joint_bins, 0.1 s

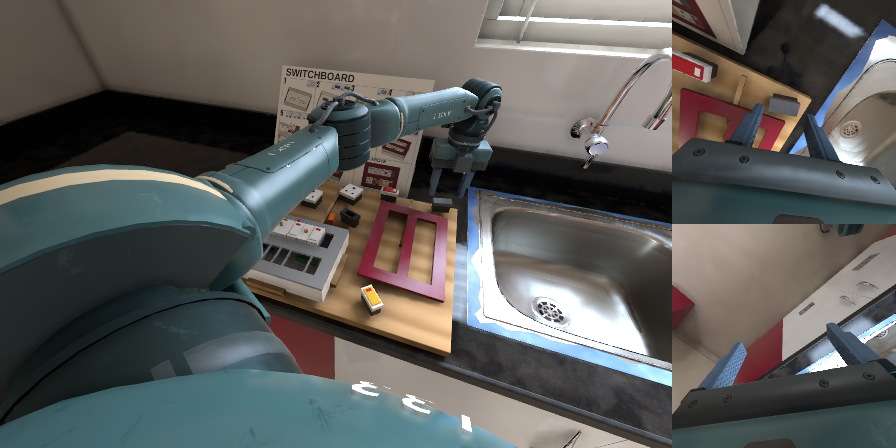R joints 116 2 84 76 66 100 99, 390 -546 301, 0 0 -100, 0 100 0, 110. L joints 85 23 -83 39 -97 90 56, 636 270 81, 0 0 -100, 65 -76 0, 55. Torso joints 386. Base. Head 47 43. Camera 85 61 469, 49 54 -69, 74 -68 0

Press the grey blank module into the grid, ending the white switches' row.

128 128 128 128 128 128 128 255 126 128 128 127 128 126 127 127 128 128 128 128 128 128
